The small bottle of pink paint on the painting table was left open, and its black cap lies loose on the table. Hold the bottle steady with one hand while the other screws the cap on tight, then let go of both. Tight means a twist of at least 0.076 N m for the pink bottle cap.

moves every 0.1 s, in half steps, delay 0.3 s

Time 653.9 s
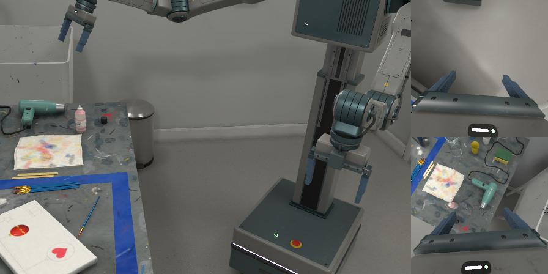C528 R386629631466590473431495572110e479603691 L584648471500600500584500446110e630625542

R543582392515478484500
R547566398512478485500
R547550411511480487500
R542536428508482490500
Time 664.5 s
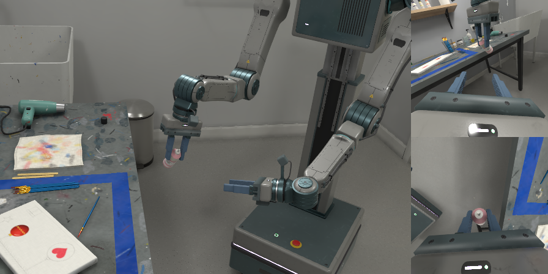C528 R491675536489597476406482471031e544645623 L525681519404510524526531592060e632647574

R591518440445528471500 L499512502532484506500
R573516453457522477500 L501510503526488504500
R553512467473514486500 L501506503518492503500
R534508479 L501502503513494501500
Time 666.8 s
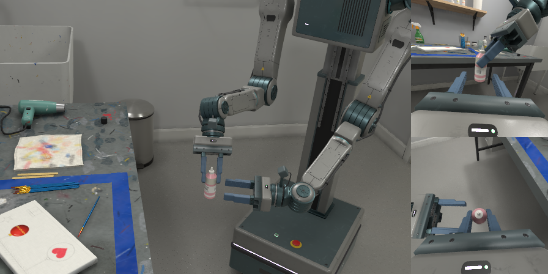C528 R514680520501577436400500499031e560652632 L524685520400500510510500600060e633649579

L436502512
L440502512
L456500509
L472500506
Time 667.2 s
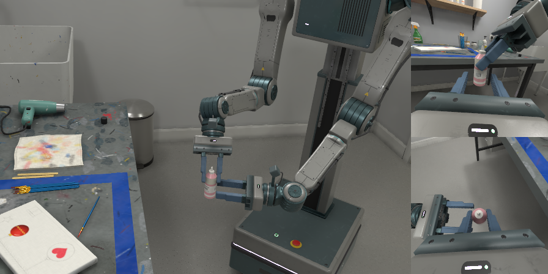C528 R514680520501577436400500499031e560652632 L516686521400500510510500600052e626645575

L485498505
hold
hold
L501496503500500500470
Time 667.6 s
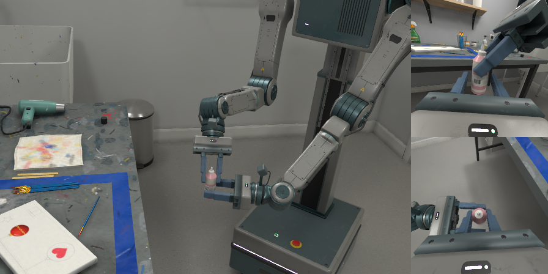C528 R514680520501577436400500499031e560652632 L510686522400500510510500600052e621640572

L502496501
hold
hold
hold
hold
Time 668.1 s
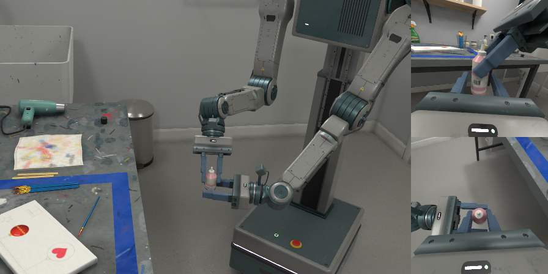C528 R514680520501577436400500499031e560652632 L510686522400500510510500600051e621640571

hold
hold
R502498501500500500515
hold
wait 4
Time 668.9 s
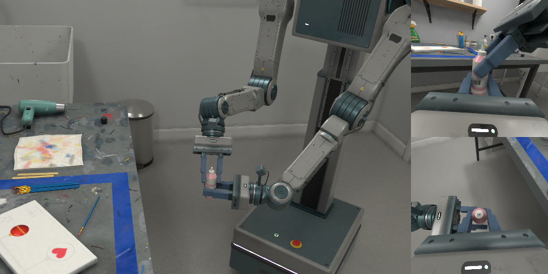C528 R514680520501577436400500499032e560652632 L510686522400500510510500600031e621640571

R501488503
R501472503
R501440503
R499404502
R478398524501496503500
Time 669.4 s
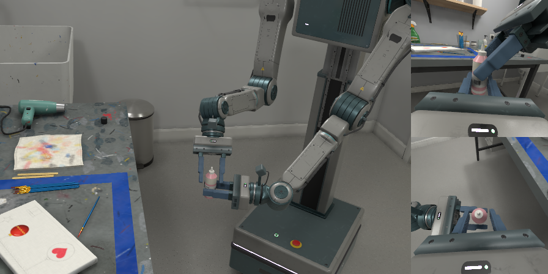C528 R514680520501577436400500499046e560652632 L510686522400500510510500600031e621640571

R443422560504488506500
R408460598510480508500
R385484619514474509500
R375496628517468511500
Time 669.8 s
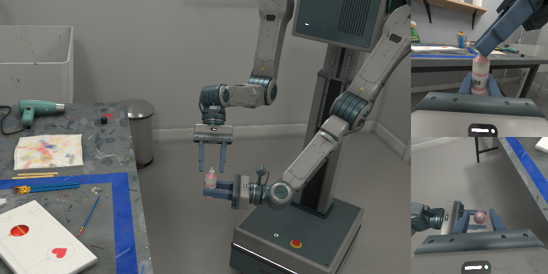C528 R513667521501577436400500498046e557651631 L510686522400500510510500600031e621640571

R374502630518464513500
R375502632520460514500
R375504632522458515500
R374504634521456517500
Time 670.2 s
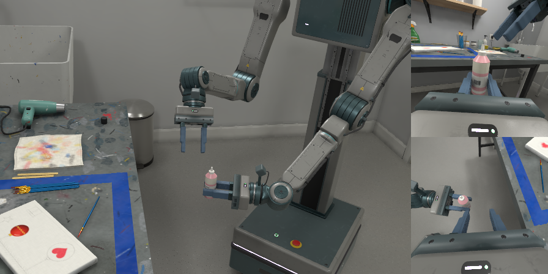C528 R498664536505581441401496486046e541652640 L510686522400500510510500600031e621640571

R372504634523454517500
R372506633523454517500
R372504634525454518500
R372504634525454518500
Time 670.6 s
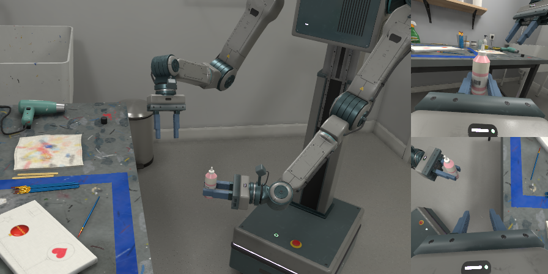C528 R475666559510588454408490461046e516645657 L510686522400500510510500600031e621640571

R373502634525452518500
R373502634525452518500
R372504635523454517500
R374506630523456517500
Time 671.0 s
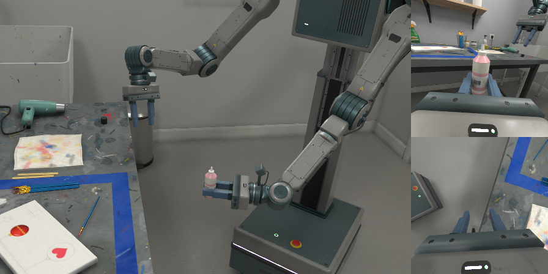C528 R454667580511594469423489438046e503636667 L509686522400500510510500600031e621640571

R381510624521458517500
R396516610521460517500
R415526590520464516500
R438532567518466513500
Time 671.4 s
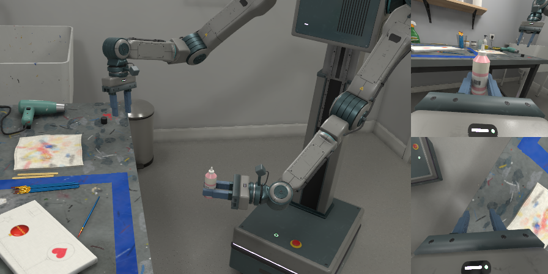C528 R434668601509598484442492419046e494627672 L509686522400500510510500600031e621640571

R463534542517470513500
R481528521514478509500
R496516509508486507500
R501506503
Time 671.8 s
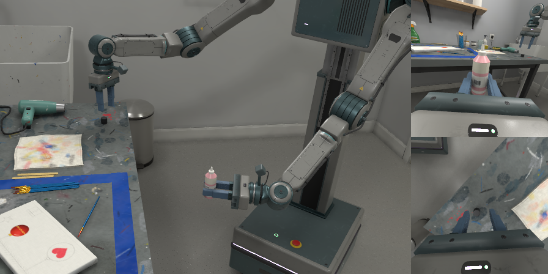C528 R420673615503600495459497409046e491624672 L509686522400500510510500600031e621640571

hold
hold
R502496501
hold
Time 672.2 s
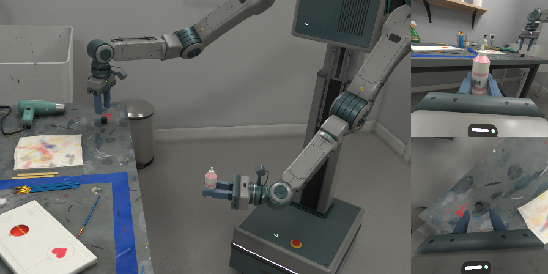C528 R419676617500600500467500406046e492625671 L510686522400500510510500600031e621640571

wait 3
R504494501
hold
hold
R504496500
hold
hold
R504510501500500500494
R506526502
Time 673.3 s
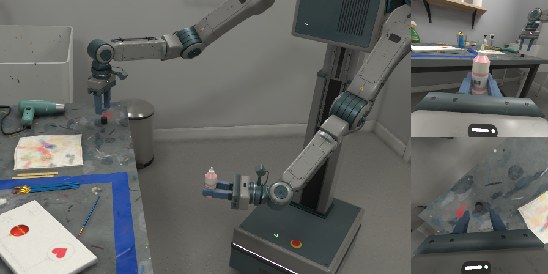C528 R419676616500600500467500406046e492625671 L510686522400500510510500600031e621640571

R506546502
R506554502
R504548501
R504536501
R504520501
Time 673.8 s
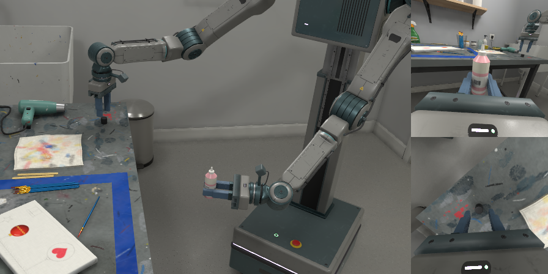C528 R419681617500600500467500406040e493626670 L510686522400500510510500600031e621640571

hold
hold
hold
hold
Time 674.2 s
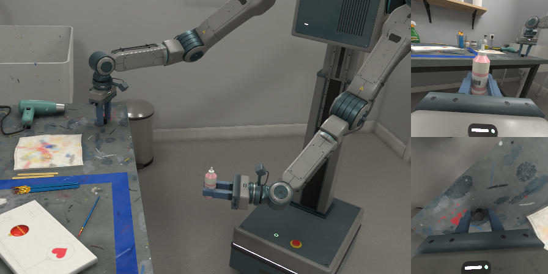C528 R419687617500600500467500406040e494627669 L509686522400500510510500600031e621640571

hold
hold
R502496501500500500469
hold
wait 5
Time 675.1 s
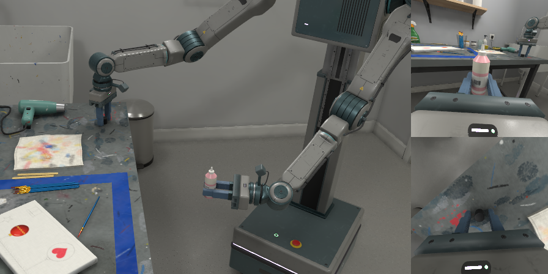C528 R419687617500600500467500406040e494627669 L510686522400500510510500600031e621640571

hold
R504486500
R504468500500496500500
R515444489500490500500
R536420467500482500500
R566420437500474500500
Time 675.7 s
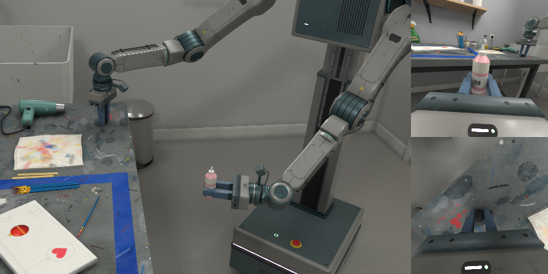C528 R419687617500600500467500406021e494627669 L510686522400500510510500600031e621640571

R597434408500468500500
R620456387500462500500
R630472376500460500500
R634478371500456500500
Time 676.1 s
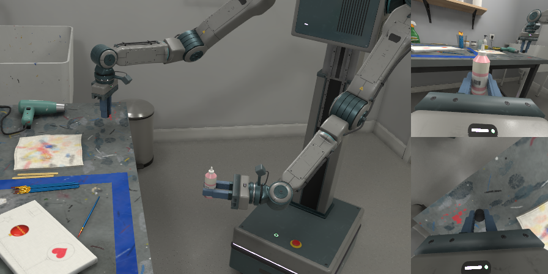C528 R423678613500600500475500403021e494627670 L509686522400500510510500600031e621640571

R635480369500454500500
R635480369500452500500
R635480369500450500500
R635478369500450500500
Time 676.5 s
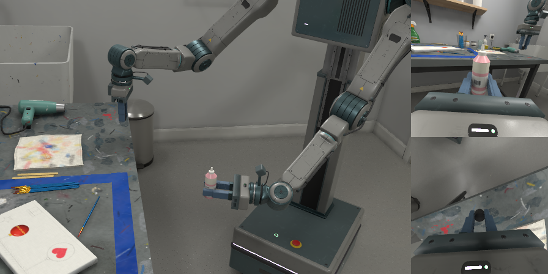C528 R442672594500600500496500400021e502635660 L510686522400500510510500600031e621640571

R635480369500450500500
R635480369500450500500
R635480369498450499500
R635480369498450499500
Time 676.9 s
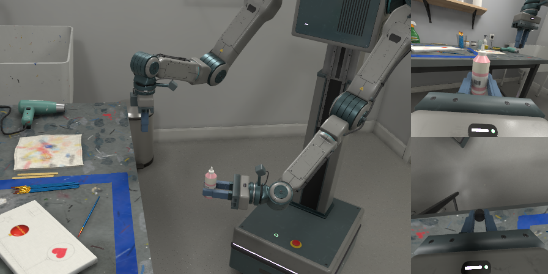C528 R463670573500600500522500403021e516640643 L509686522400500510510500600031e621640571

R635480369498452499500
R632482372500456500500
R625482378500458500500
R614488391500462500500
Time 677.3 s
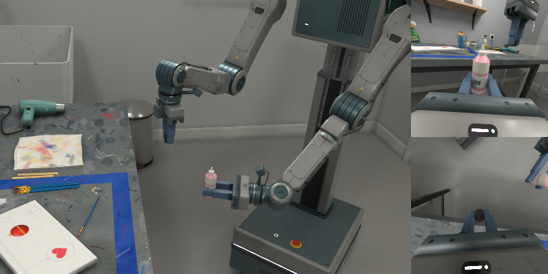C528 R486667550500600500551500414021e536639620 L510686522400500510510500600031e621640571

R597492406500464500500
R579498427500470500500
R556498448498478499500
R536500467498486499500
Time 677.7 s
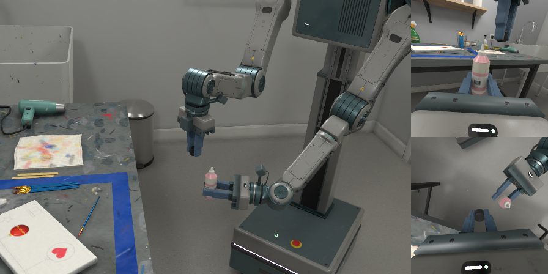C528 R505665531500600500569500428021e549633606 L510686522400500510510500600031e621640571

R519498484
hold
hold
hold
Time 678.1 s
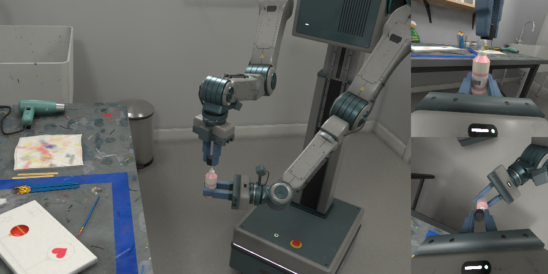C528 R514665522500600500577500437021e553630602 L510686522400500510510500600031e621640571

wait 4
R501498503
R499500504
hold
hold
hold
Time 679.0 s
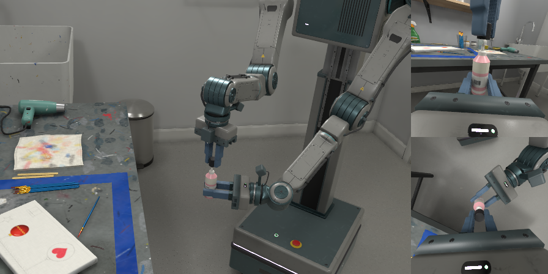C528 R515665522500600500578500437021e553630602 L510686522400500510510500600031e621640571

hold
R501504503
R501514503
R501522503
R501526503
R501524503
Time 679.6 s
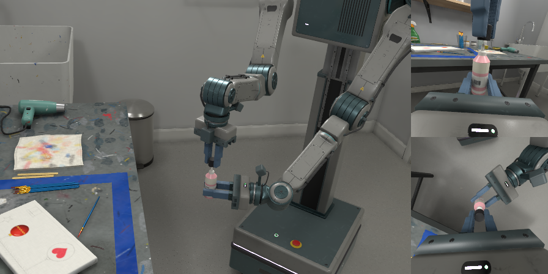C528 R514666522500600500578500437021e553630602 L510686522400500510510500600031e621640571

R502520501499508502500
R502512501499546502500
R502506501500592500500
R501500503500626500500
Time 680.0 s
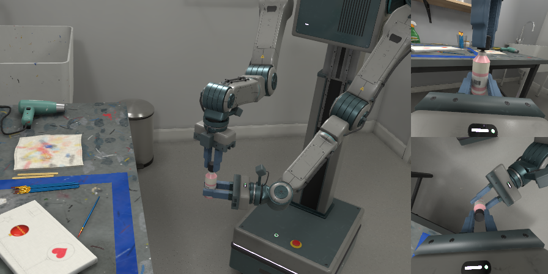C528 R514670522500600500578500437021e553631602 L510686522400500510510500600031e621640571

R499500502500644500500
R499500502499652502500
R501500503502654501500
R501500503502654501500
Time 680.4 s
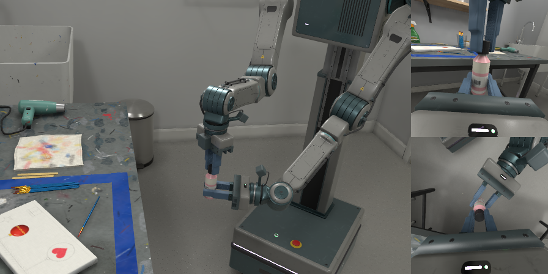C528 R514671522501600500541500409021e553631603 L510687522400500510510500600031e621640571

R501500503502654501500
R501500503500654500500
R501500503499654502500
R501500503500656500500
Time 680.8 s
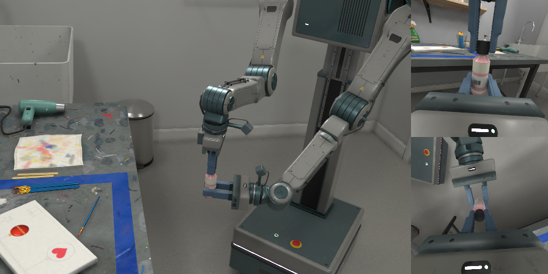C528 R514671522501600500471500404021e553631603 L510686522400500510510500600031e621640571

R501500503502656501500
R501500503502656501500
R501500503502654501500
R501500503500654500500
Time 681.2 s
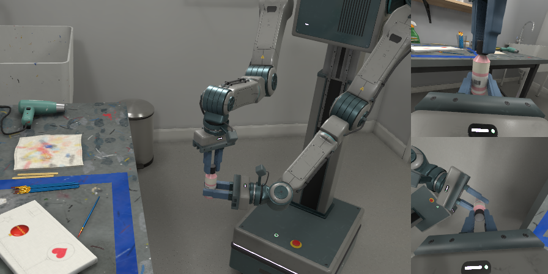C528 R514671522500600500410500457021e553632603 L510686522400500510510500600031e621640571

R501500503500654500500
R501500503500654500500
R501500503500654500500
R501500503500654500500
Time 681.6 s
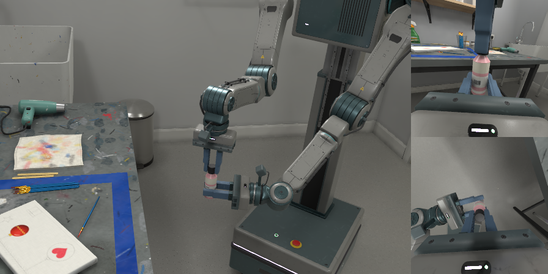C528 R514672522500600500412500548021e553631603 L510686522400500510510500600031e621640571

R501500503502656501500
R501498503502656501500
R501498503502654501500
R501498503500654500500
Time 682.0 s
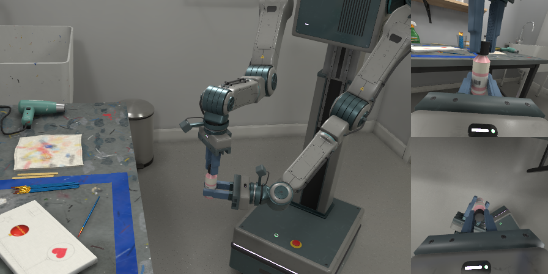C528 R514672522500600500466500594021e553631603 L510686522400500510510500600031e621640571

R501498503499654502500
R501498503499654502500
R501498503500654500500
R502500501500654500500
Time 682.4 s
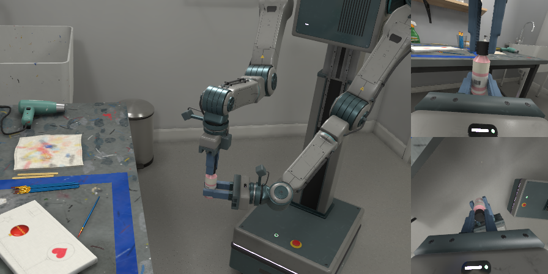C528 R514672522501600500556500583021e553631603 L510686522400500510510500600031e621640571

R502500501500646500500
R502498501502608501500
hold
hold
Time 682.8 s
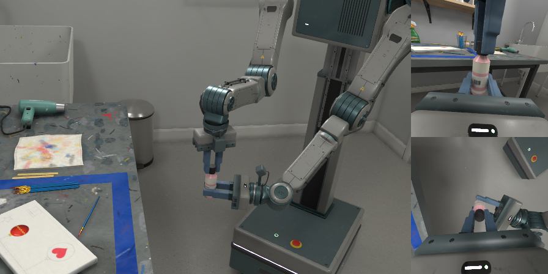C528 R514672522500600500599500515021e553631603 L510686522400500510510500600031e621640571

R501498503499510502500
hold
hold
hold
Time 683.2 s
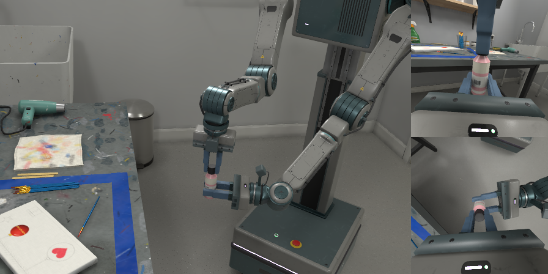C528 R514672522500600500598500478021e553631603 L510686522400500510510500600031e621640571

R501498503500500500510
R501498503500500500508
hold
hold
R500498500500492500500
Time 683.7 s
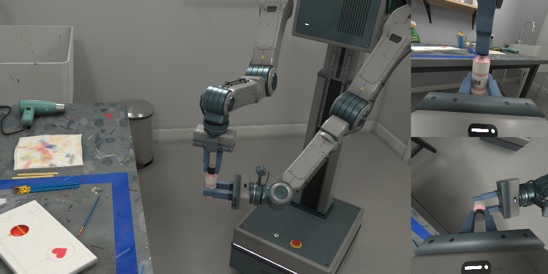C528 R514672522500600500597500477021e553632603 L510686522400500510510500600031e621640571

R502496501500456500500
R502496501499416502500
R502496501499382502500
R502496501500368500500
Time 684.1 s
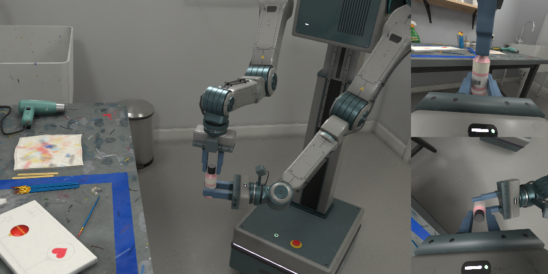C528 R514672522500600500598500483029e553631603 L510686522400500510510500600031e621640571

R501496503500362500500
R501496503500360500500
R499498502500358500500
R501498503500358500500
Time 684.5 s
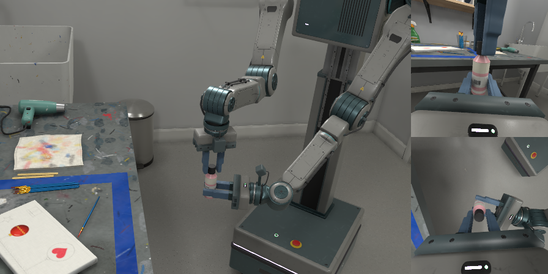C528 R514672522500600500588500547029e553631603 L510686522400500510510500600031e621640571

R501498503500358500500
R502496501500358500500
R502496501500358500500
R502496501500360500500
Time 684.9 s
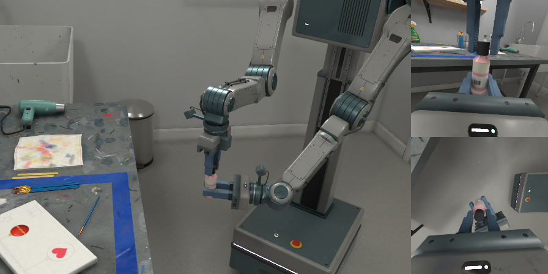C528 R514672522500600500531500595029e553631603 L510686522400500510510500600031e621640571

R501498503500360500500
R501498503500360500500
R501498503500358500500
R501496503500364500500
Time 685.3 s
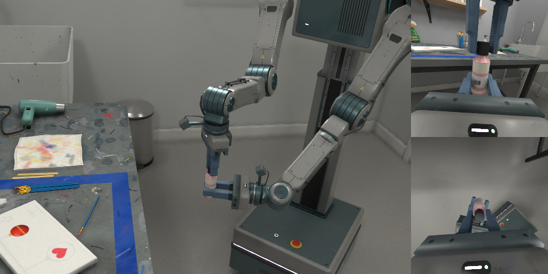C528 R514672522500600500457500590029e553631603 L510686522400500510510500600031e621640571

R501496503500400500500
hold
hold
R502498501500492500485
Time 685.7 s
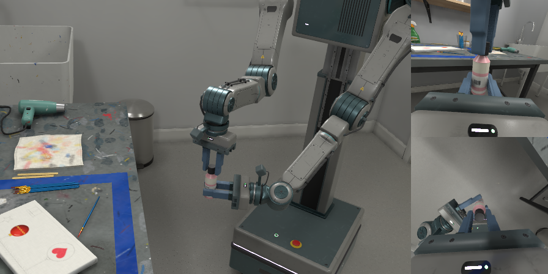C528 R514672522500600500408500539029e553631603 L510686522400500510510500600031e621640571

hold
hold
hold
hold
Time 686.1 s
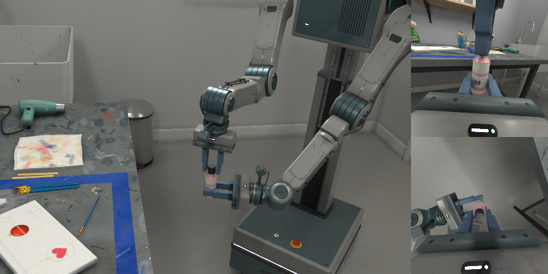C528 R514672522500600500404500529029e553631603 L510686522400500510510500600031e621640571

hold
R501496503500508500491
R501496503499540502500
R499496502499578502500
R499496502500610500500
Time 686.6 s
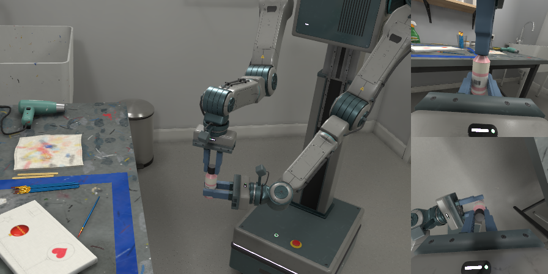C528 R514672522500600501405500530021e553631603 L510686522400500510510500600031e621640571

R500496500500626500500
R499496502500630500500
R501496503499632502500
R501496503499632502500
